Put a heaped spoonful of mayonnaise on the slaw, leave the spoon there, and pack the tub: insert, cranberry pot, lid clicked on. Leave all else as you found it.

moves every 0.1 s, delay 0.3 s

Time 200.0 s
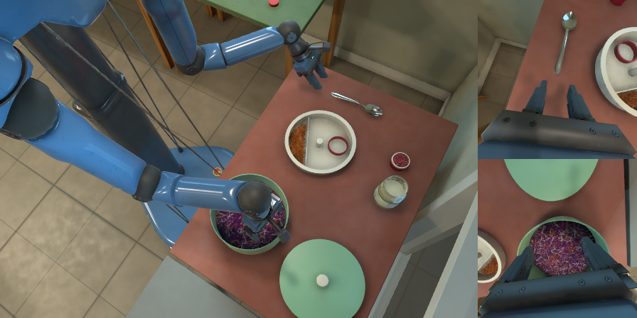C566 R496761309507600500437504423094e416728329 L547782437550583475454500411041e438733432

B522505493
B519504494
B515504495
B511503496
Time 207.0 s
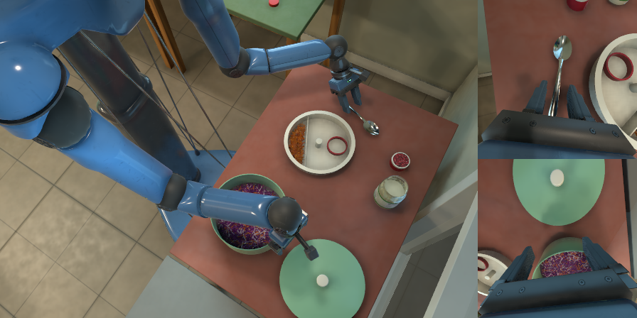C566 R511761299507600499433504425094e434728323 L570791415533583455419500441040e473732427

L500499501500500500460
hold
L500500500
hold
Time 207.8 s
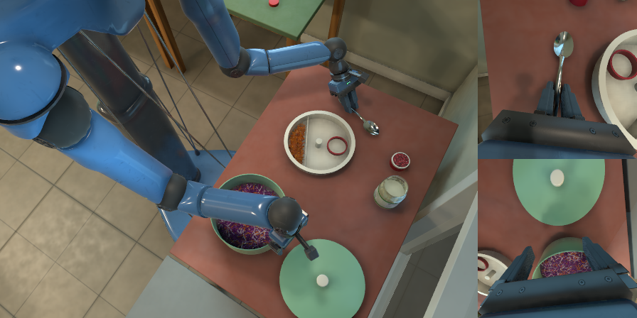C566 R511761299507600499433504425094e434728323 L570792415533583455419500441019e473732427

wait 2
L500486501505504499500
L500472501509509498500
L499465500512511497500
L500463499513512497500
L500464497513512497500
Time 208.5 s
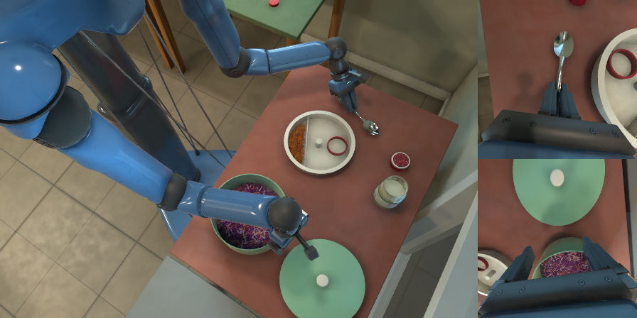C566 R511761299507600499433504425094e434728323 L570792416532584456419501442011e473732427

L502467494512512497500
L503470489512512497500
L504472485513512497500
L504474481513512498500
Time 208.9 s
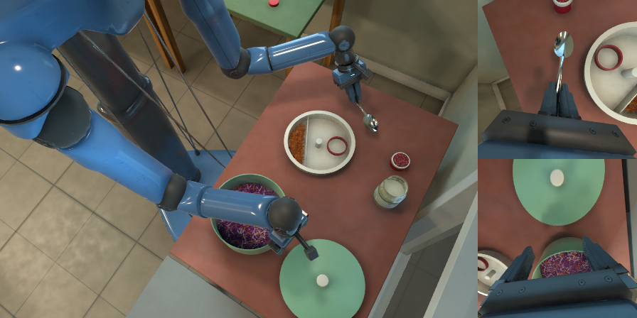C566 R510761299507600499433504425094e434728323 L570774415529590469409515460011e474732426

L505476477513512498500
L507479474513513497500
L507482470513513497500
L507483468512512497500
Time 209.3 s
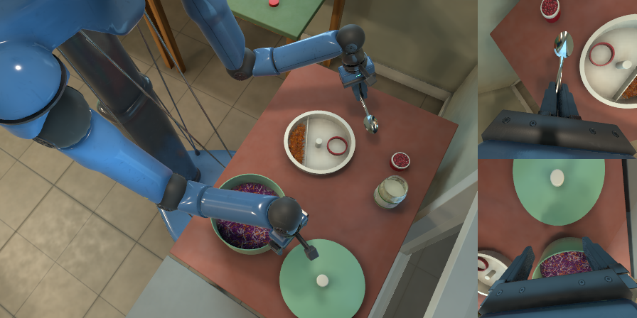C566 R511761300507600499433504425094e434728323 L571763410528594480405524479011e479731424

L508483467512512497500
L509483467513512497500
L509483466513512497500
L508483466512512497500
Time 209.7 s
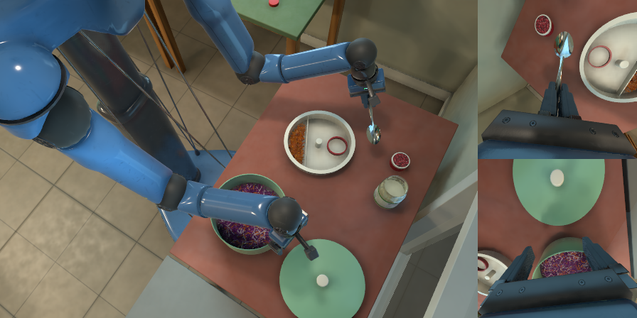C566 R510761299507600499433504425094e434728323 L575753396529596496405530506011e487729417

L508483467512512497500
L508483466513513497500
L509483466513513497500
L509482466513512497500
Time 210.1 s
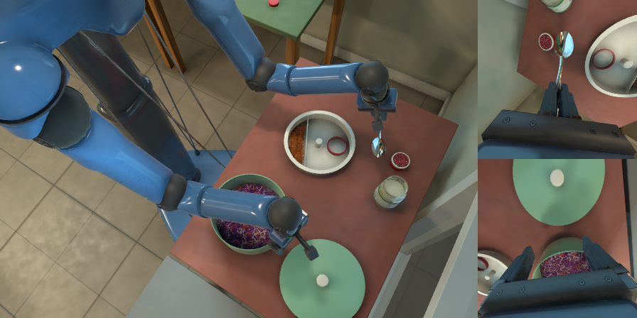C566 R511761299507600499433504425094e434728323 L579747383533594508408530527011e494724408

L509482466513512497500
L509483466512512497500
L508483466512512497500
L508482466513512496500
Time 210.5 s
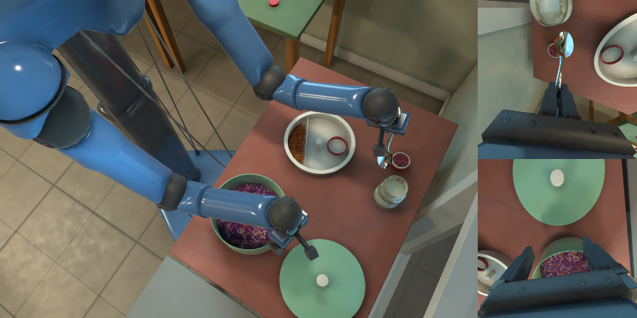C566 R510761299507600499433504425094e434728323 L584739366540589521418524552011e500718396

L509482466513513496500
L509485467512513497500
L508490471512512497500
L505502482511510497500
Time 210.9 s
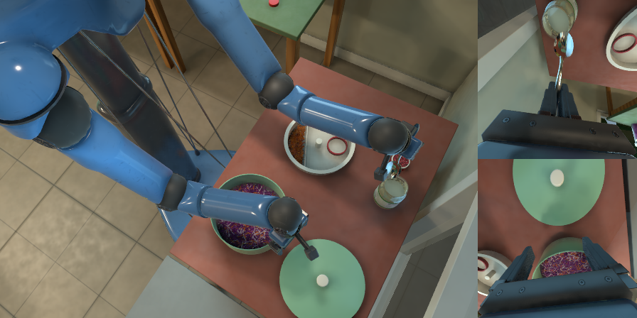C566 R511761299507600499433504425094e434728323 L588731351548582530430515570011e504710384

L502513492509508498500
L501511498505505499500
hold
hold
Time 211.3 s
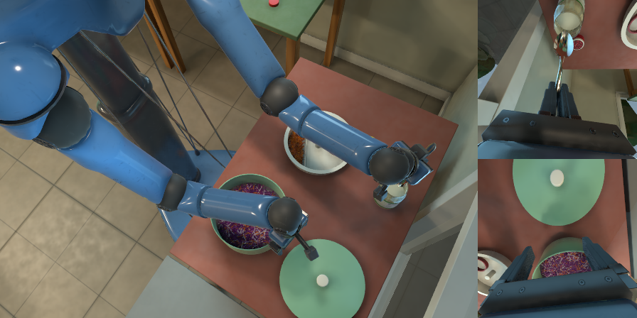C566 R510761299507600499433504425094e434728323 L592728339557574536444503583011e505703375

hold
L499518499502500498500
L498536498503500495500
L498542499503500494500
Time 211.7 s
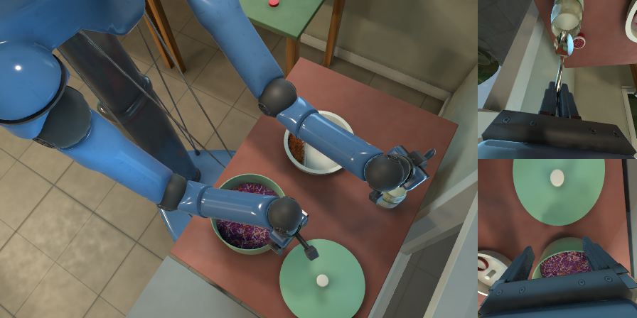C566 R511761300507600499433504425094e434728323 L592730339559572536448500585011e504704375

L498540499503500495500
L497538499502500497500
L498534498501500498500
L500526499499500501500
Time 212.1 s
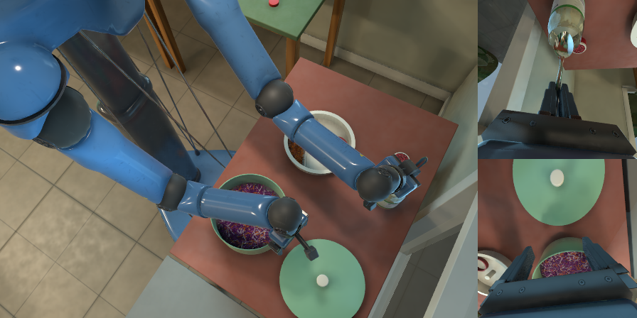C566 R510761299507600499433504425094e434728323 L592743338563567539448499585011e502706375

L501519501497500505500
L502512502495500508500
L502505502494501509500
L502501501494501509500
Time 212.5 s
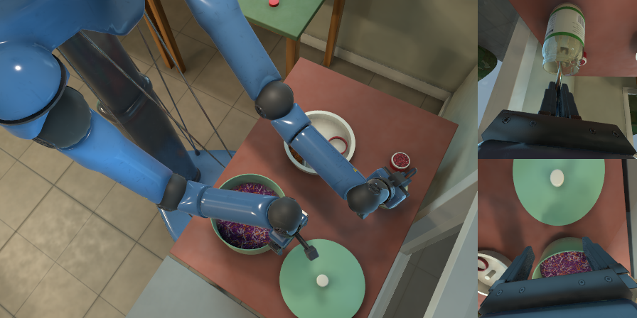C566 R510761299507600499433504425094e434728323 L591757338565564541447499585011e502704373

L502501502495500509500
L502501501495500510500
L503501501495500510500
L504499502495500509500
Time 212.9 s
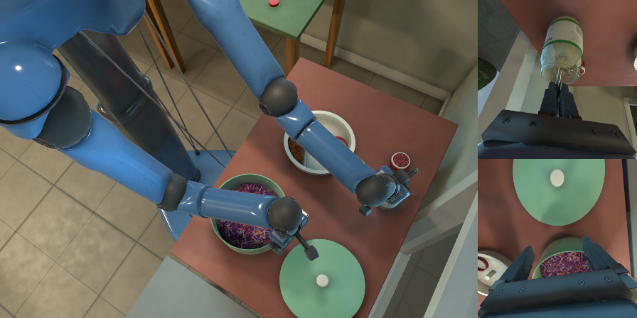C566 R511761299507600499433504425094e434728323 L592762339556575535448500585012e505704375

L505498504494500509500
L506495504494500509500
L506494504495500509500
L506494504495500509500
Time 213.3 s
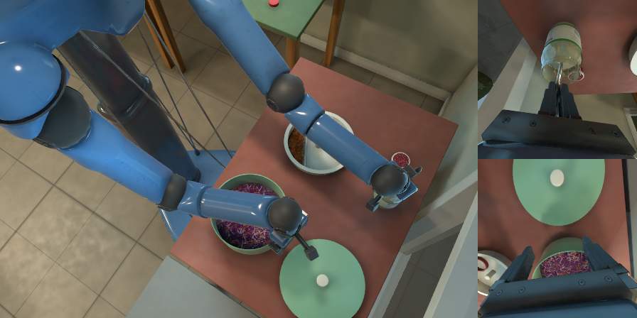C566 R510761299507600499433504425094e434728323 L594762339545585528448499585012e510701377

L507494505495500509500
L508493504495500509500
L508492505495500509500
L509488506495500508500
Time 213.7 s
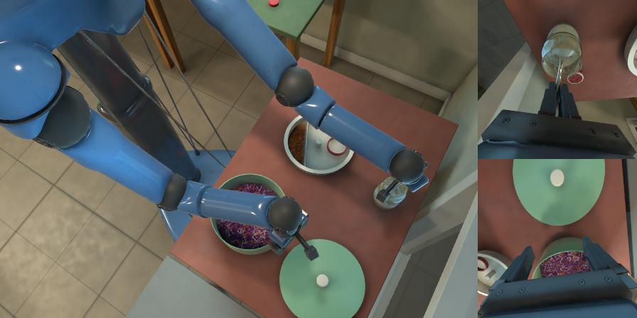C566 R511761299507600499433504425094e434728323 L597760341533592520448499586012e515697379

L510482507496500507500
L510470506498500504500
L510461506499500502500
L510465506498499504500
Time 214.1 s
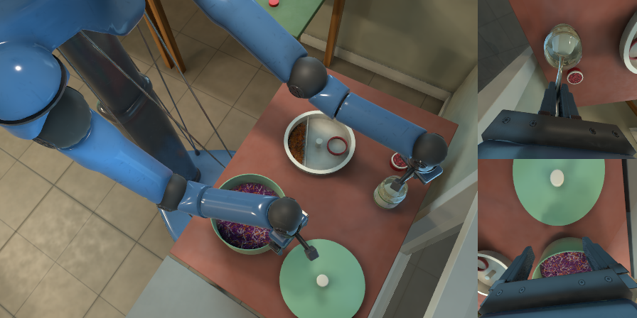C566 R511761299507600499433504425094e434728323 L600757343520597513448499586012e523690381

L509473506496499507500
L506486504497500506500
hold
L500499500
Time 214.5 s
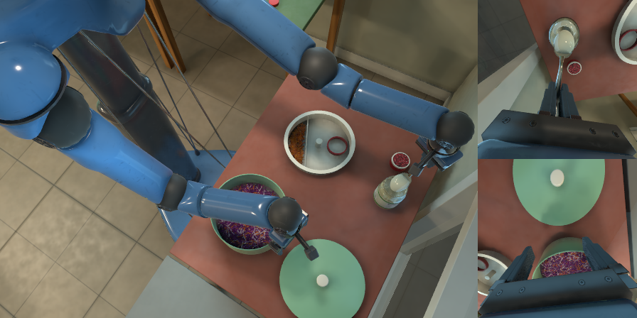C566 R510761299507600499433504425094e434728323 L605742346514598509448499585012e528683382

L499499500
hold
hold
hold
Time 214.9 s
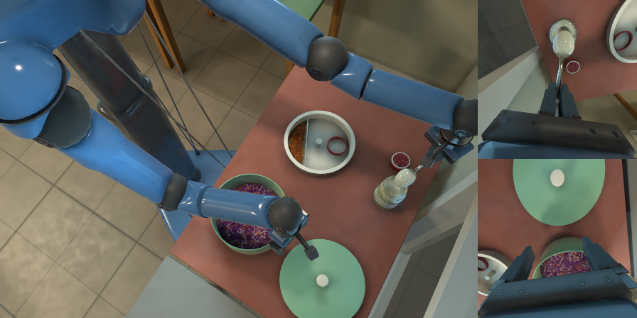C566 R511761300507600499433504425094e434728323 L607739347509599507448499585012e532678383

hold
hold
hold
hold
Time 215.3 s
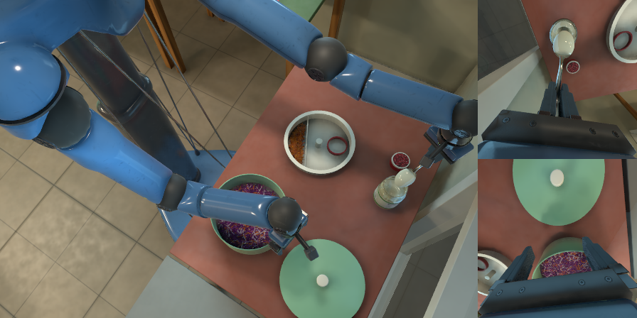C566 R510761299507600499433504425094e434728323 L606739347509599507448499585012e531678383

hold
hold
R491491491495502497460 L488492495498498501500
R481483481491505494460 L474488489496496501500
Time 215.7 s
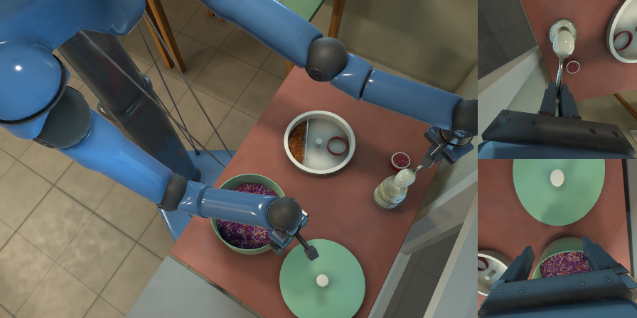C566 R511761299507600499433504425094e434728323 L606739347509599507448499585012e531678383

R474478476489507492460 L460496483495495502500
R472475474487507491500 L451508479495493503500
R472475473486507491466 L448514479495492504500
R473475472486507491500 L448514481494493504500
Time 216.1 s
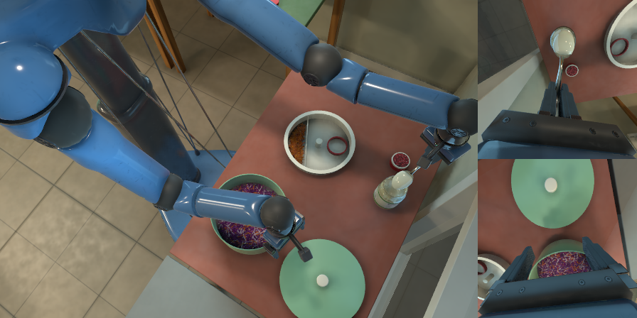C566 R507757295512599492431502428093e429729323 L602737345509600504445501584012e528685383

R473475472487507491500 L449514483494493504500
R473474473487507491500 L448514485495493504500
R473474474486507491500 L447512486495494504500
R472474474487507492500 L446511488495494504500
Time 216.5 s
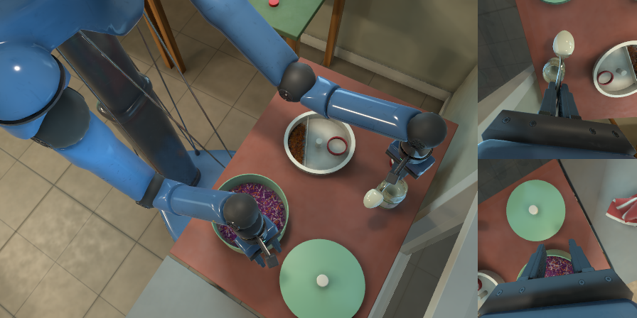C566 R495746283524593471424500435044e417732326 L580741335504600496437506577012e515701383

R475477477489507493500 L445510490495494505500
R481482482490505494500 L445510492496494505500
R490490490494503496500 L446509494496494505500
L446508495495494505500
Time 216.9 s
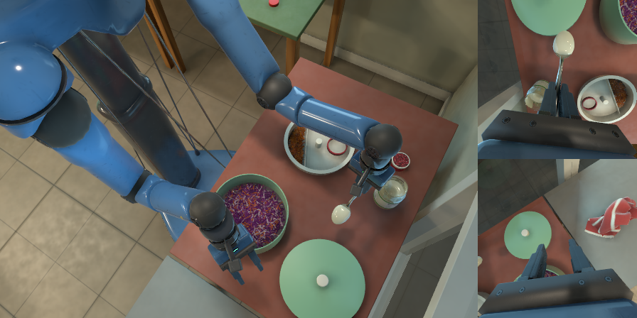C566 R483735271532581452417500444044e407733330 L557747328500599488429508570012e500714386

L445507497496494506500
L445507499496495506500
R500500500 L445505501496495506500
L444504503496494506500
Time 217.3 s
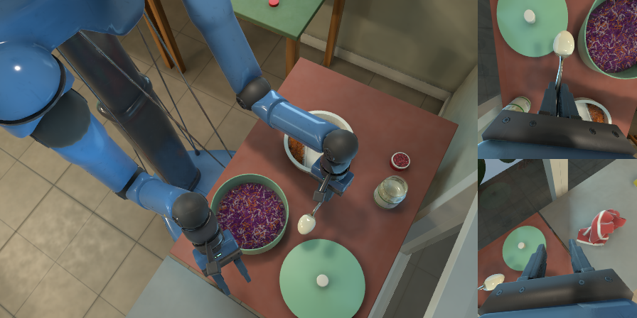C566 R478730266535574443414500448044e402733333 L532751325495598481422508562012e487723392

L444504505497495506500
L446503506497495506500
L452502505497495505500
L462502505498497504500
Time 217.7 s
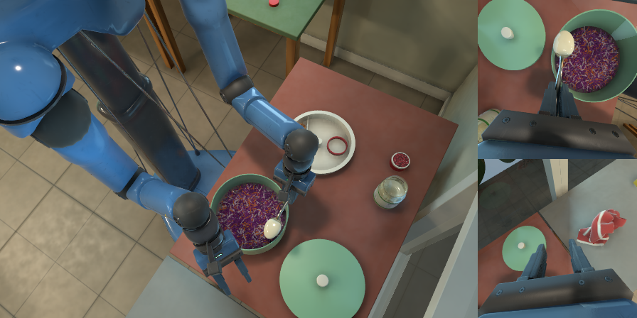C566 R478730265535574443414500448044e403733333 L507753324489596475416505555012e474729401

L479501503499499503500
L493500500
hold
L501500500
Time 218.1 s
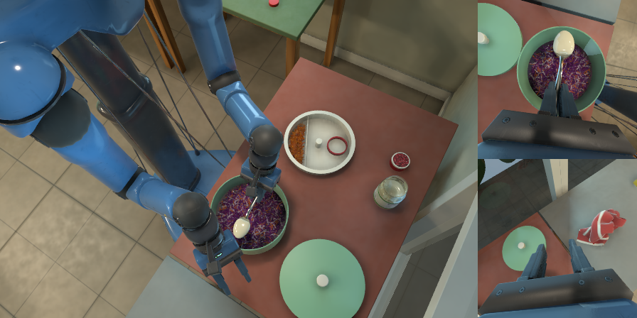C566 R478730266535574443414500448044e403733333 L486755326484594470413501549012e465732410

hold
hold
L500515500499499500500
L500531499498499501500
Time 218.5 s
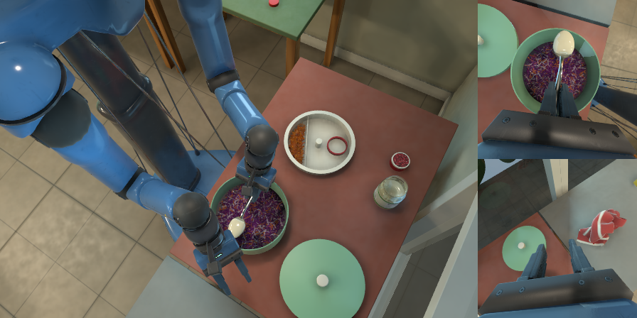C566 R478730265535574443414500448044e403733333 L485755326483594470413500549012e465732411

L501540498497500502500
L501541498495500502500
L501534500493500503500
L501526502492500504500
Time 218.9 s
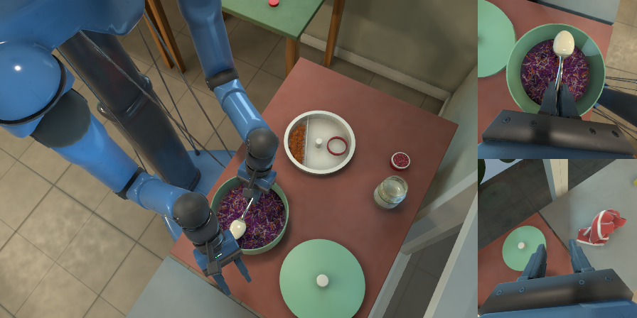C566 R478730266535574443414500448044e403733333 L485762326483593469412500548012e464733414

L501519501493500504500
L500515501495500503518
L500508501
L500503501499500500500
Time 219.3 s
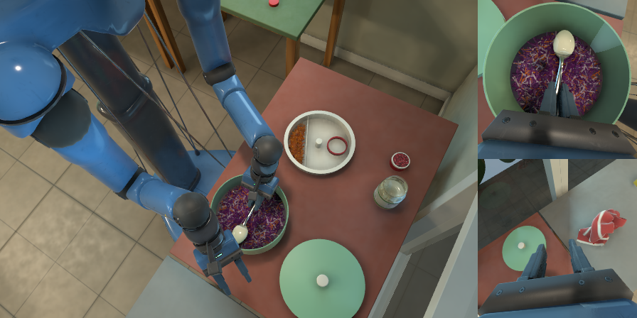C566 R478730265535574443414500448044e403733333 L485777326478589460412500548012e461733420

L500500500
hold
hold
hold
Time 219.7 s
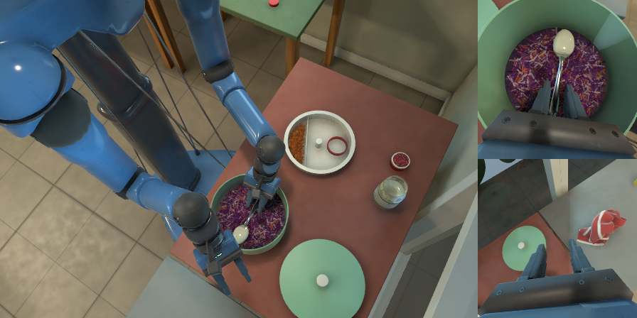C566 R478730266535574443414500448044e403733333 L485781326476587456412500548028e460733422

hold
hold
R508506514500496500500 L500483500
R517512529500491500500 L500465500
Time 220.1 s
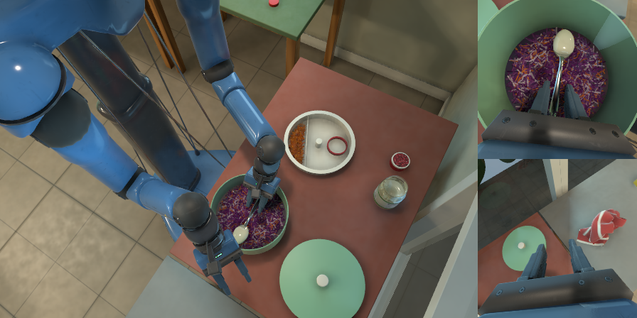C566 R478730266535574443414500448044e403733333 L485781326476587456412500548030e460733422

R522515537500489500500 L500457501
R524516540500488500500 L504458503500498500540
R524517542500487500500 L521471510498494501540
R525517542500487500500 L539485517497490501540
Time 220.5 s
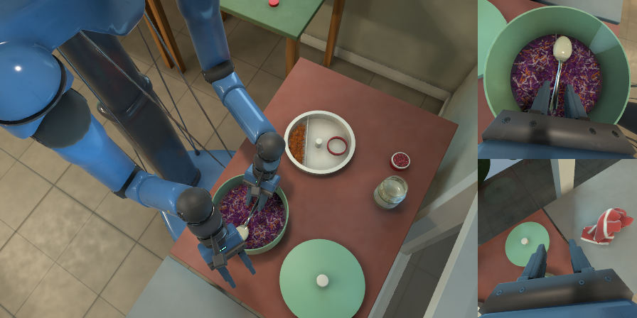C566 R482733272538574445418500443044e400733334 L485774326476587456412500548030e461733421

R525518542500488500500 L548493521496487501540
R525517542501488500500 L551497523496486500534
R525517542501487500500 L552499523496486500500
R524517542500487500500 L551498523496486500500
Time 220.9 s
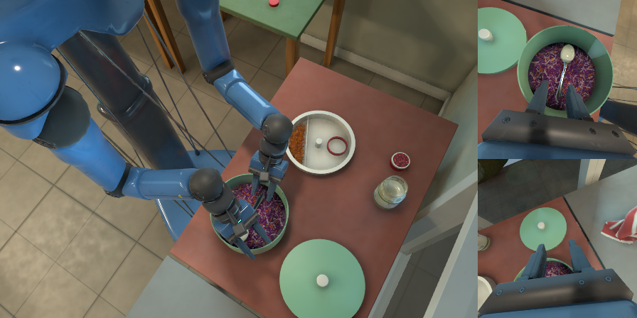C566 R492740290547574453430499429044e395733334 L494760331480585452408501540044e461733421

R524517542501487500500 L551498523496486500500
R524517542501487500500 L552499523497486500500
R524517542500487499500 L552498523497486500500
R525517542500487499500 L552498523496486500500
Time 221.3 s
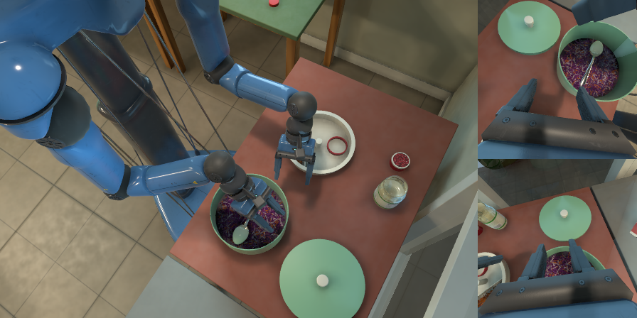C566 R502748309555574462444499417044e395733332 L516759341490582443402502520078e462733422

R525518542501487500500 L552498523496486499500
R524517543501487500500 L552497523496486499500
R523517543501488500500 L551498524496486500500
R524516542500488500500 L551498524497486500500
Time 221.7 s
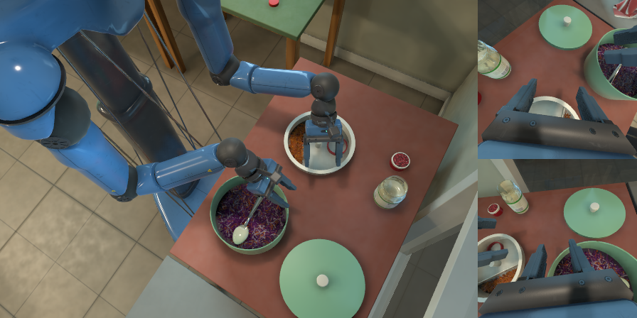C566 R512756328562574474461499408044e400733332 L539758352503578437400502499078e467733421

R524517542500487500500 L551497524497486500500
R523517542501487500500 L550497523496486500500
R523517542501487500500 L545498521496488500500
R524516542500487500500 L536498517498490500500
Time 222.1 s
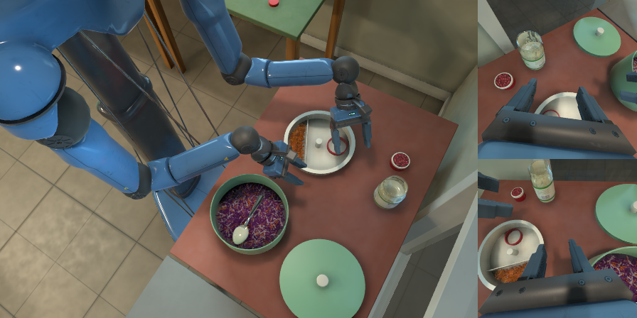C566 R522763347565574486479499402044e409733334 L561757363516574435403502478078e476732420

R523516542500487500500 L520498509499494499500
R522516541501488500500 L506499503
R519514535501489500500
R515510528500491500500
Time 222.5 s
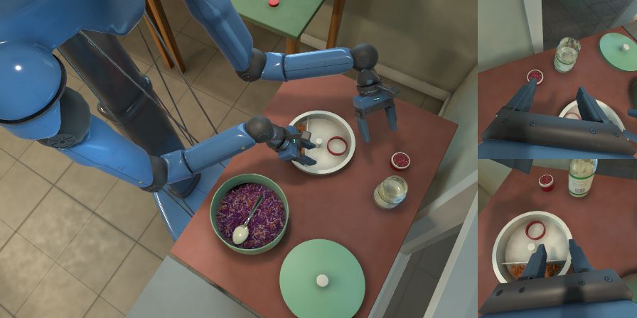C566 R532771366567575499499499400044e419732338 L581756373528571435408499460078e486729421

R509505515
R503501504
R500500500
hold
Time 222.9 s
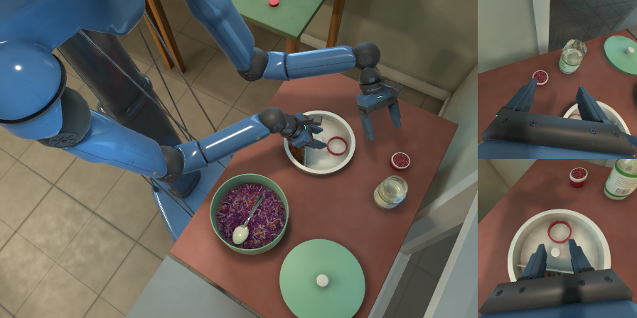C566 R540778382566575509515500401044e429729344 L582756374529570435409500459078e487729421

hold
hold
R500511500501499499500
R500521500
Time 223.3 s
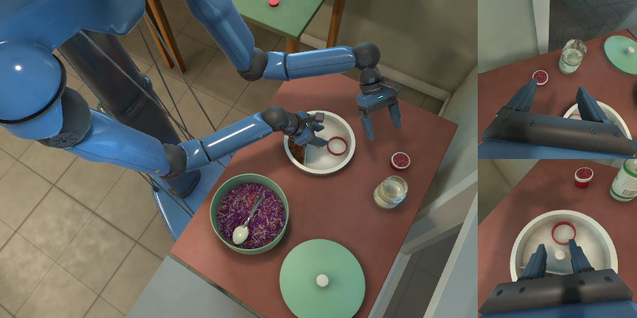C566 R541778383566575510516500401044e430729344 L582756374529570435409500459078e487729421

R500523500
R500519500
R500511500
hold
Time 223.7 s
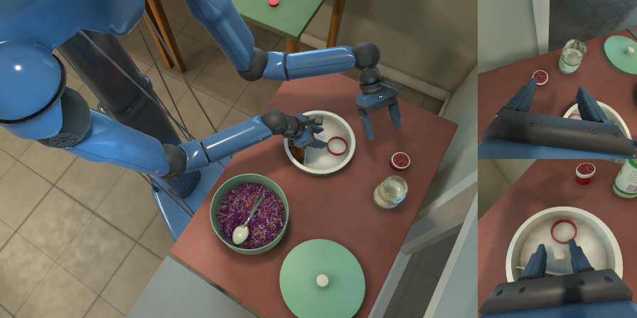C566 R541783383566574511516500401044e430729344 L582756374529570435409500459078e487729421

hold
R499500500500500500460
R499500500500500500460
R500500500500500500460
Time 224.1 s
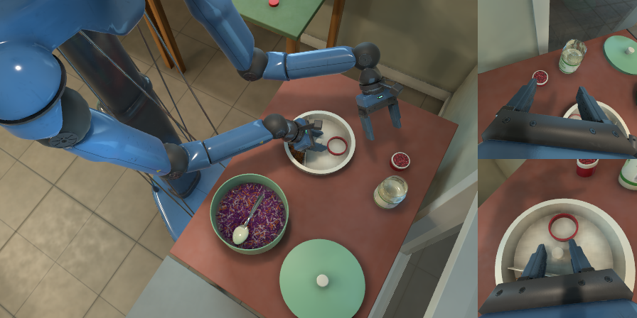C566 R541788383566574511516500401044e431728344 L582756374529570435409500459078e487729421

hold
R500499500500500500464
hold
hold
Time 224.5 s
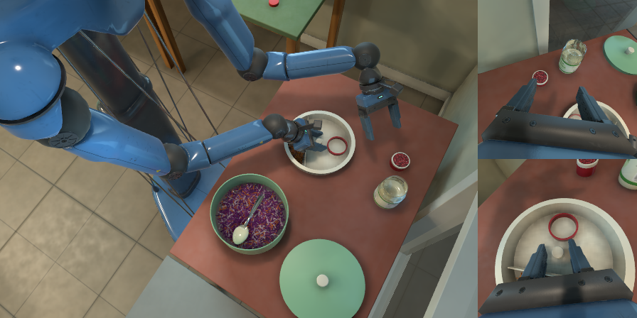C566 R541788383566574511516500401036e431728344 L582756374529570435409500459078e487729421

hold
hold
hold
hold
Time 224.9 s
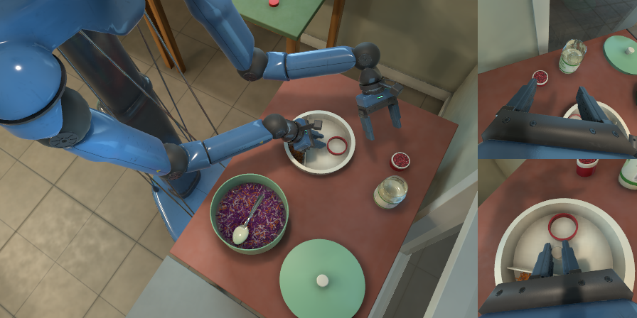C566 R541788383566574511516500401021e431728344 L582756374529570435409500459078e487729421

hold
hold
hold
hold
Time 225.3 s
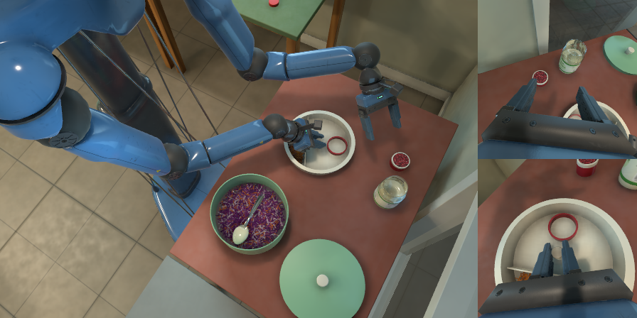C566 R541788383566574511516500401021e431728344 L582756374529570435409500459078e487729421

R499482497500504500500 L510508493500495500500
R498465492500508500500 L522517486500490500500
R495460482500511500500 L528522482500487500500
R491462471500514500500 L531525481500486500500
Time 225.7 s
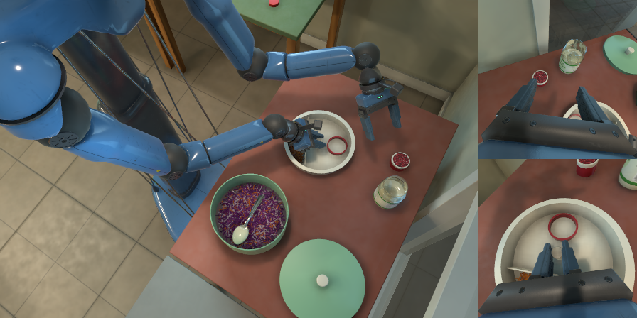C566 R541788383566574511516500401021e431728344 L582756374529570435409500459078e487729421

R488465463500516500500 L530527482501485500500
R487469459500517500500 L528528484501485500500
R487471457500517500500 L519527489500487500500
R486472458499517500500 L509524496500489500500
